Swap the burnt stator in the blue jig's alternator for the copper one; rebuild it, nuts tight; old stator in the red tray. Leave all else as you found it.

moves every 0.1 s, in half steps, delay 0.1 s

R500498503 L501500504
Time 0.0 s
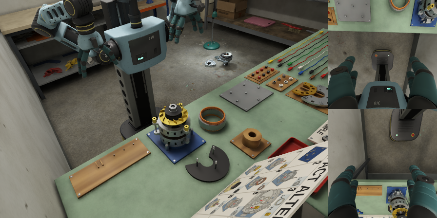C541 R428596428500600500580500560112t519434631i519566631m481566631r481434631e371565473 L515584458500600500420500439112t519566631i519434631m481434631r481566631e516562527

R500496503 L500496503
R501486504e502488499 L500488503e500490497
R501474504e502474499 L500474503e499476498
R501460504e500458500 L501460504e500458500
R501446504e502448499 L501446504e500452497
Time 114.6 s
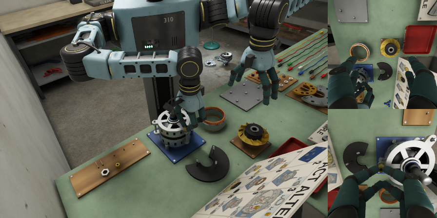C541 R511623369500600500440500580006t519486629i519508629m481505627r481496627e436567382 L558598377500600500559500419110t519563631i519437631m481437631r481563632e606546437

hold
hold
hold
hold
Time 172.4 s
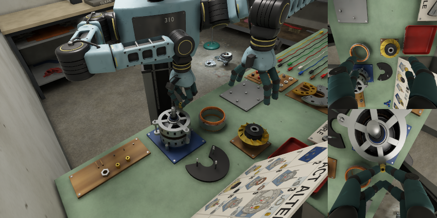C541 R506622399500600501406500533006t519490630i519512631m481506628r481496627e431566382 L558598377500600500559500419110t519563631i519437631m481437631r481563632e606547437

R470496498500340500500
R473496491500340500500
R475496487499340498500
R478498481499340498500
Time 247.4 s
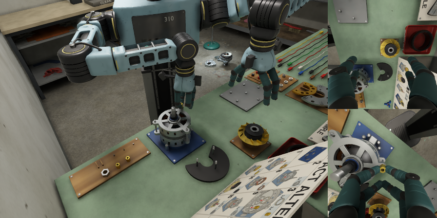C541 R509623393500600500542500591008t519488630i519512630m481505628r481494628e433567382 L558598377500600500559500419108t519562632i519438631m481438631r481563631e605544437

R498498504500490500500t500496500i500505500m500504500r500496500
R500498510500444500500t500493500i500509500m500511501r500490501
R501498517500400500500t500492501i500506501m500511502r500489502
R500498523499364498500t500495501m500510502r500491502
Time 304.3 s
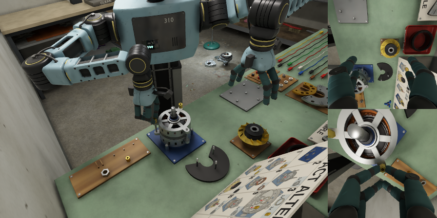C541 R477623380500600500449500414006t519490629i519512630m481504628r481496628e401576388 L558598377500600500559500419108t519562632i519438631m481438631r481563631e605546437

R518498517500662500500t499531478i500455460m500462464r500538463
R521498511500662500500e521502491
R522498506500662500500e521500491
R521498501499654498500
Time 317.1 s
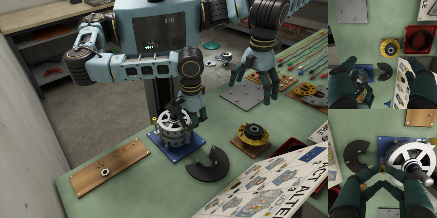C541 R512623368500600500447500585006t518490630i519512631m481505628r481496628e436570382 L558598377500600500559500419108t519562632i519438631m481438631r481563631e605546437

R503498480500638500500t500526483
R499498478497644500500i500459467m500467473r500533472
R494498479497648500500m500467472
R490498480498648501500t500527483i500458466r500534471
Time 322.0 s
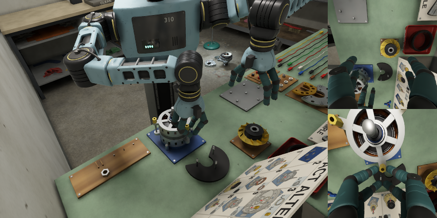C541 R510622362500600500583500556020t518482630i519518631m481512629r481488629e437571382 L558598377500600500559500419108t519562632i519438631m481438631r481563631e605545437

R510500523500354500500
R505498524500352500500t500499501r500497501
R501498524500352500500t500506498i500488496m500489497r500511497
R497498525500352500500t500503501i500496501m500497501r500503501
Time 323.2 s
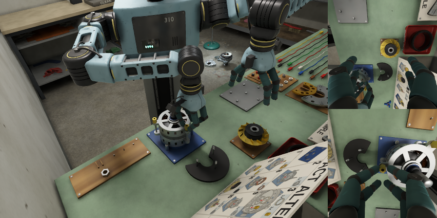C541 R511623369500600500435500576008t518489630i519513630m481506629r481495629e436570382 L558598377500600500559500419108t519562632i519438631m481438631r481563631e605545437

R503498485499626498500t500524484i500464475m500469475r500531475
R501498482499642498500t500525483i500463472m500468473r500532473
R497496480499646498500t500529481i500459466m500464467r500536467
R494496479500648500500t501531478i500456461m500461462r500539462
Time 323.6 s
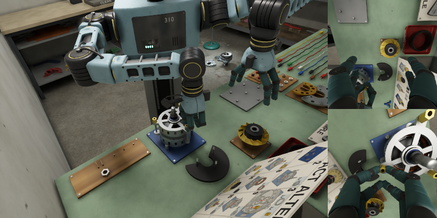C541 R512623366500600500495500600006t518490629i519512629m481505628r481495628e437571383 L558598377500600500559500419108t519562632i519438631m481438631r481563631e605545437

R490496480500648500500t501532476i500455459m500460459r500540459
R485496484500648500500
R482496486500648500500m500461460
R480496490500640500500t499525484i500462472m500467472r500533472
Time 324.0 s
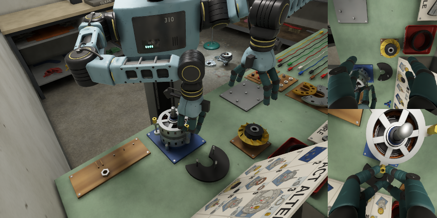C541 R511623363500600500569500573006t519490629i519512629m481505628r481496628e436571382 L558598377500600500559500419108t519562632i519438631m481438631r481563631e605545437

R484496495500600500500t500509496i500485493m500487493r500513493
R492496499500552500500t500499500i500501500m500501500r500499500
R496498501500516500500t500497500i500503500m500503500r500497500
R500498503500490500500t500496500i500505500m500504500r500496500
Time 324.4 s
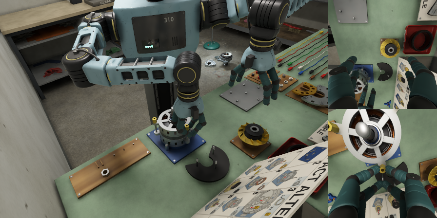C541 R509623362500600500596500529010t519488630i519514630m481507629r481494629e435571382 L558598377500600500559500419108t519562632i519438631m481438631r481563631e605545437

R505498506500448500500t500492500i500508500m500510501r500489501
R510500510500406500500t500492501i500506501m500511502r500489502
R514500515498374501500t500496501i500503501m500510502r500490502
R513500517498360501500
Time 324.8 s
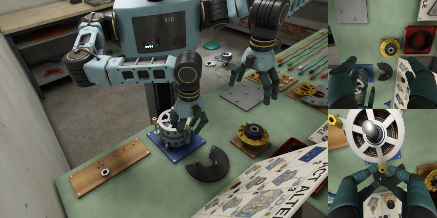C541 R510623362500600500583500556025t519479630i519520630m481516630r481484630e436571382 L558598377500600500559500419108t519562632i519438631m481438631r481563631e605545437

R511498521500354500500t500500501
R507498522500352500500t500502501i500498501m500500501r500501501
R501498524500352500500t500507498i500489497m500489497r500512497
R497498525500352500500t500504500i500496500m500496500r500504500
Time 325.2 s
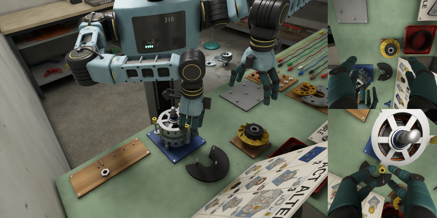C541 R512623365500600500518500598023t519480631i519520631m481519631r481481631e437571383 L558598377500600500559500419108t519562632i519438631m481438631r481563631e605545437

R491498524500352500500t500504500i500496500m500496500r500504500
R490498523500360500500t500503501i500498501m500498501r500502501
R489500516500402500500t500504501i500497501m500497501r500503501
R494500509500448500500t500499500i500496500m500496500r500503500
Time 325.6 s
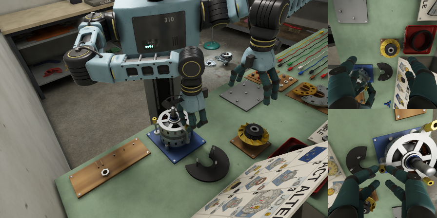C541 R511622369500600500443500582013t519485631i519514631m481513631r481487631e436570382 L558598377500600500559500419108t519562632i519438631m481438631r481563631e605545437

R498500504500486500500t500508497i500489496m500490496r500510496
R500500500500510500500t500522488i500469481m500470481r500530481
R504498495500552500500t500533478i500457463m500460465r500541464
R506498488500594500500i500457462
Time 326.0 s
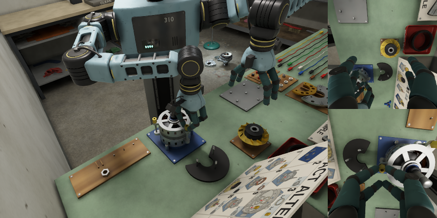C541 R511623369500600500435500576007t519488630i519511630m481505628r481495628e436570382 L558598377500600500559500419108t519562632i519438631m481438631r481563631e605545437

R505498484499626498500t499531479i500456462m500463467r500537466
R503496480499640498500t499532478i500455459m500462464r500538463
R497496480499646498500t500532477i500454457m500461463r500539462
R494498479500648500500
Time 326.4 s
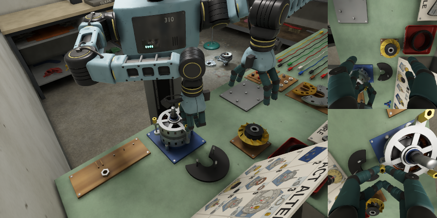C541 R512623366500600500495500600006t518489629i519511630m481505628r481496628e437571383 L558598377500600500559500419108t519562632i519438631m481438631r481563631e605545437

R490498480500648500500
R484498482500648500500
R481498485498648501500
R479498489498640501500
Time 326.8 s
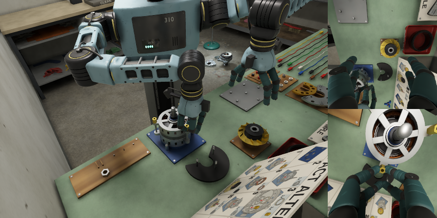C541 R511623363500600500569500572006t519489629i519511630m481504628r481496628e436571382 L558598377500600500559500419108t519562632i519438631m481438631r481563631e605545437

R482496493500604500500
R489496499500560500500
Ri500454456m500461462r500539461
hold
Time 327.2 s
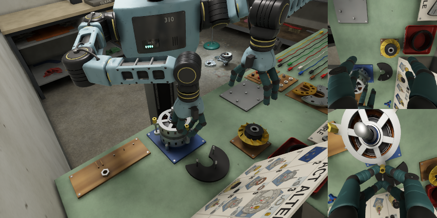C541 R509623362500600500596500526006t519489629i519511630m481504628r481496628e435571382 L558598377500600500559500419108t519562632i519438631m481438631r481563631e605545437

hold
hold
R498496501500496500500t499526485i500461470m500468474r500533473
R498496501500492500500t500509496i500484493m500487493r500513493
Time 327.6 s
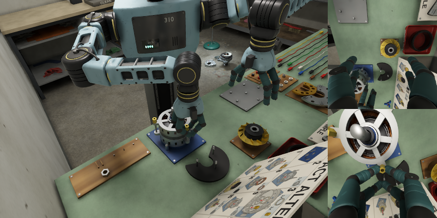C541 R509623362500600500597500525006t519489629i519511630m481505628r481495628e435571382 L558598377500600500559500419108t519562632i519438631m481438631r481563631e605545437

R500496500500488500500t500499500i500501500m500501500r500499500
R501496502500480500500t500497500i500503500m500503500r500497500
R506498505500446500500t500496500i500505500m500504500r500496500
R510498510500406500500t500492500i500507499m500510501r500490501
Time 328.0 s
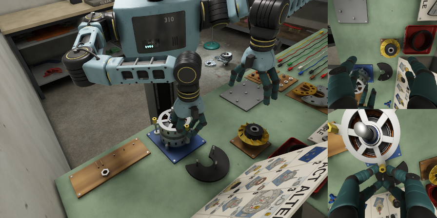C541 R509622362500600500593500536013t519486630i519515631m481508628r481492628e436571382 L558598377500600500559500419108t519562632i519438631m481438631r481563631e605545437

R514498515500374500500t500493501i500507500m500511502r500489502
R515498519500360500500t499496501i500504500m500510502r500490502
R511500521500354500500m500506502
R505500524500354500500m500502501r500498501
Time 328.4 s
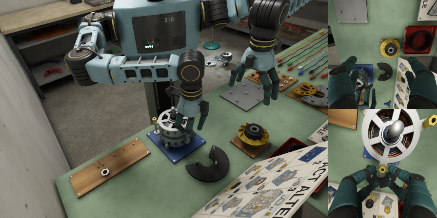C541 R512622364500600500547500588025t519479631i519521631m481519630r481481630e437570383 L558598377500600500559500419108t519562632i519438631m481438631r481563631e605545437

R501500524500352500500t500507498i500489497m500489497r500511497
R497498525500352500500t500504500i500496500m500496500r500504500
R491498524500352500500t500503501i500497501m500497501r500503501
R490498523499360498500t500502502i500499502m500499502r500501502
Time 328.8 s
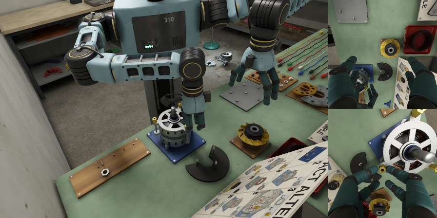C541 R512622368500600500468500595016t518483631i519516630m481514630r481486630e437570382 L558598377500600500559500419108t519562632i519438631m481438631r481563631e605545437

R491500517500400500500t500504501i500497501m500497501r500503501
R494500509500448500500t500506500i500495500m500496500r500504500
R498500504500486500500t500504498i500495498m500496498r500505498
R500498500500512500500t500516492i500477488m500478488r500522488
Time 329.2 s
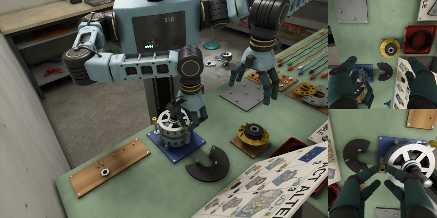C541 R511623369500600500432500574010t518487632i519513631m481511631r481489631e436570382 L558598377500600500559500419108t519562632i519438631m481438631r481563631e605545437

R502498496500552500500t500525485i500464475m500465476r500535476
R504498489500594500500t500527483i500461471m500467474r500533474
R505498484500626500500t500528483i500459469m500466473r500534473
R503496480499640498500t500528482i500458467m500465471r500535471
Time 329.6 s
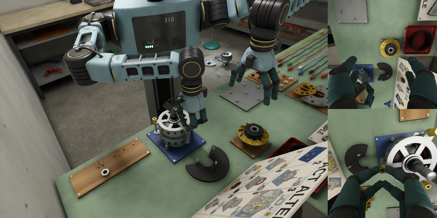C541 R512623368500600500466500594006t518490630i519512630m481505628r481496628e437570382 L558598377500600500559500419108t519562632i519438631m481438631r481563631e605545437

R497496480499646498500t500529481i500458465m500464469r500535469
R494496479498648501500i500458466m500465470
R490498480500648500500r500535470
R487498483500648500500
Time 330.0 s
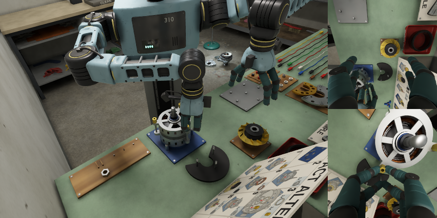C541 R512623364500600500544500590006t518490630i519512630m481505628r481496628e437570383 L558598377500600500559500419108t519562632i519438631m481438631r481563631e605545437

R482496486500648500500
R480496490500640500500t500522487i500466477m500472479r500528479
R485498494500600500500t500508496i500487494m500489494r500511494
R490498497498552501500t500499500i500501500m500501500r500499500
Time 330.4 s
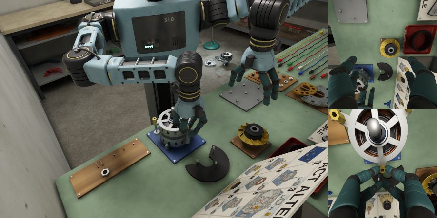C541 R509623362500600500593500536007t518489630i519512630m481505628r481495628e435571382 L558598377500600500559500419108t519562632i519438631m481438631r481563631e605545437

R496498501500514500500t500497500i500503500m500503500r500497500
R498498501500490500500t500496500i500505500m500504500r500496500
R506498505500448500500t500492500i500508500m500510501r500490501
R510498510500406500500i500506500m500511502r500489502
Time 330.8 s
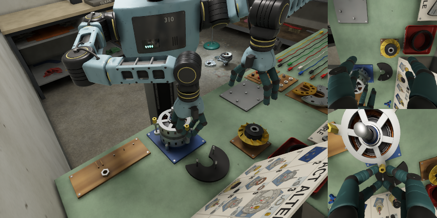C541 R509623362500600500593500536018t518483630i519517630m481511629r481490629e435571382 L558598377500600500559500419108t519562632i519438631m481438631r481563631e605545437

R514498515500374500500t500496501m500509502r500490502
R515498519500360500500m500506502
R511500521500354500500r500496501
R505500524500352500500m500501500r500499500
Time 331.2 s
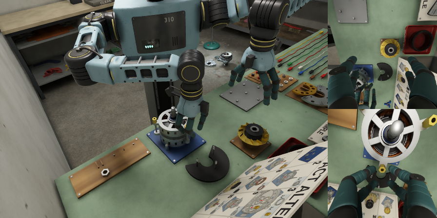C541 R512623364500600500547500588026t518479631i519521631m481520631r481480631e437570383 L558598377500600500559500419108t519562632i519438631m481438631r481563631e605545437

R501500524500352500500t501507498i500490497m500489497r500510497
R497498525500352500500t501505500i500497500m500495500r500504500
R491498524499352498500t500504500i500497501r500503501
R490498523499360498500t500503501i500499502m500498502r500501502
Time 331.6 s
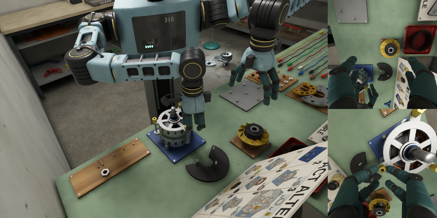C541 R512623368500600500468500595016t519484631i519517630m481514630r481485630e437570382 L558598377500600500559500419108t519562632i519438631m481438631r481563631e605545437

R491500517500402500500t500504501i500497501m500497501r500503501
R494500509500448500500t500505500i500496500m500495500r500504500
R496500505500486500500t500500499i500495500m500497500r500504500
R498498501500510500500t500507497i500492497m500491496r500508497
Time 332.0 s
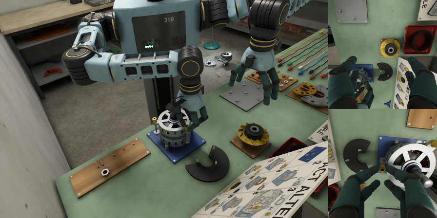C541 R511623369500600500432500574011t519487631i519514631m481511631r481488631e436570382 L558598377500600500559500419108t519562632i519438631m481438631r481563631e605545437

R501498494500552500500t500518492i500476488m500477487r500523488
R506498488500594500500t500527485i500464476m500466475r500533476
R505498484500626500500t500528483i500462472m500467474r500533474
R503498480500640500500t500526484i500463473m500469476r500531476
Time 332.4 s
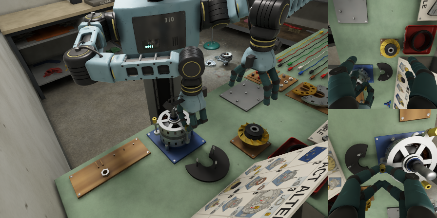C541 R512623368500600500466500594006t519490630i519512631m481504628r481494628e437570382 L558598377500600500559500419108t519562632i519438631m481438631r481563631e605545437

R497498480500646500500t500525485i500463474m500470477r500530477
R493498480500648500500e506512501
R488498481500648500500e500512500
R485498484498648501500
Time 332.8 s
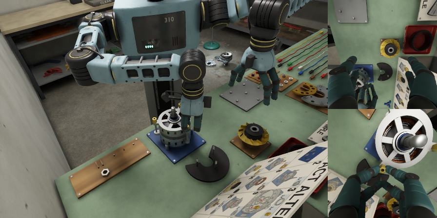C541 R512623364500600500544500590006t519490630i519512631m481504628r481494628e437571383 L558598377500600500559500419108t519562632i519438631m481438631r481563631e605545437

R482498486498648501500
R480498490498642501500
R484498495500604500500
R490498497500560500500
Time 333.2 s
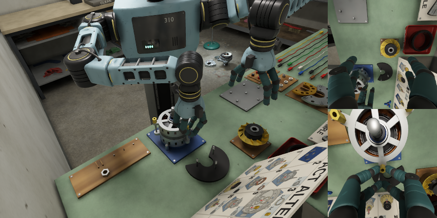C541 R509623362500600500594500535006t519490630i519512631m481504628r481494628e436572382 L558598377500600500559500419108t519562632i519438631m481438631r481563631e605545437

hold
hold
hold
hold
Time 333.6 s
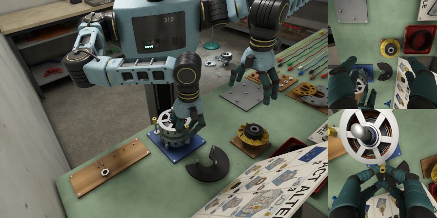C541 R509623362499600500597500525006t519490630i519512631m481504628r481494628e435572382 L558598377500600500559500419108t519562632i519438631m481438631r481563631e605545437

R500496503500496500500t500519490i500470482m500476484r500524484
R500496503500492500500t500507498i500489496m500491496r500509496
R501496502499488498500t500499500i500501500m500501500r500499500
R502498503499480498500t500497500i500503500m500503500r500497500
R506498505500446500500t500496500i500505500m500505500r500496500
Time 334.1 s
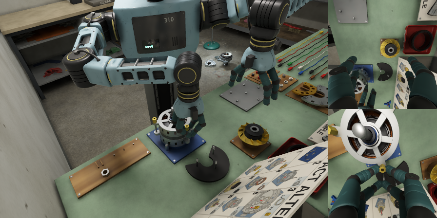C541 R509623362500600500596500529010t519487631i519514631m481506629r481492629e435572382 L558598377500600500559500419108t519562632i519438631m481438631r481563631e605545437

R510498510500406500500t500492500i500509500m500511501r500490501
R514498515500376500500t500492500i500506500m500512502r500490502
R515500519500360500500t500496500m500510502r500491502
R510500523500354500500
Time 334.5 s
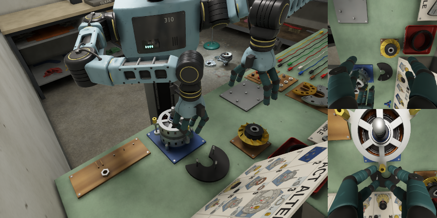C541 R511623363500600500571500571026t519479631i519521631m481516630r481483630e437571383 L558598377500600500559500419108t519562632i519438631m481438631r481563631e605545437

R505498524500352500500m500501501r500499500
R501498524500352500500t500506498i500489497m500490497r500511497
R497498525500352500500t500504500i500495500m500496500r500505500
R493498523500352500500t500503501i500496501m500496501r500504501
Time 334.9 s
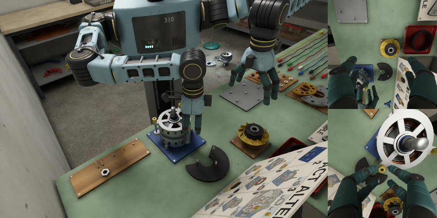C541 R512623366500600500498500600018t519482630i519516630m481515630r481485630e437571383 L558598377500600500559500419108t519562632i519438631m481438631r481563631e605545437

R489498521499360498500t500502501i500498501m500498501r500502501
R489500516499402498500t500504501i500496501m500496501r500504501
R494500509500448500500t500505500i500495500m500496500r500503500
R498500504500486500500t500505500i500499500
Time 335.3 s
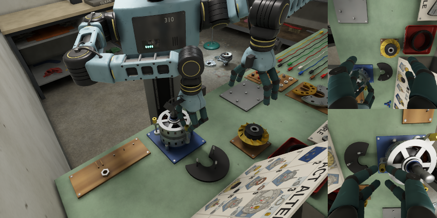C541 R511623369500600500435501576012t519486631i519514631m481512631r481489631e435571382 L558598377500600500559500419108t519562632i519438631m481438631r481563631e605545437

R500500500500510500500t500513494i500480490m500481490r500519490
R504500495500552500500t500524486i500463475m500466476r500535476
R504498489500594500500t500525484i500461471m500467474r500534474
R505498484500626500500t500521487i500464475m500471479r500529478
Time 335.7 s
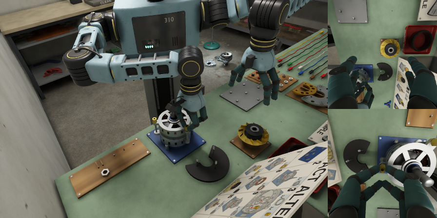C541 R512623369500600500443500582007t519489630i519512631m481505628r481495629e436571382 L558598377500600500559500419108t519562632i519438631m481438631r481563631e605545437

R503498480500640500500i500465476r500529479
R497496480500646500500t500523487i500463473m500469477r500531476
R494496479499648498500t500525484i500460469m500467472r500534472
R488496481498648501500t500527483i500459467m500465470r500535470
